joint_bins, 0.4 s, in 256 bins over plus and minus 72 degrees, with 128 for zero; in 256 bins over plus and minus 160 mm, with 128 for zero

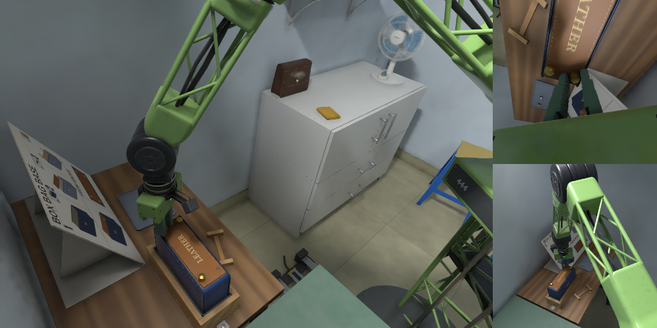R joints 2 55 97 1 28 17, 907 -30 147, 0 1 -100, 35 94 1, 21. Torso joints 816. Base. Camera 810 445 730, -13 -77 -62, -99 8 9

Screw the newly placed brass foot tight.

128 128 128 126 128 67 51 128 128 128 128
